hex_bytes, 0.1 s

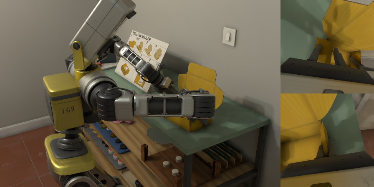R 273 729 1276, 51 78 37, 58 0 -81, 9. L 154 665 1442, 66 72 20, 56 -30 -77, 43. Base. Camera 751, -1 41 91, 100 3 0

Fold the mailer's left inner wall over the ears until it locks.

800800800800800800EC87C081E84E84D80784AA14800800800
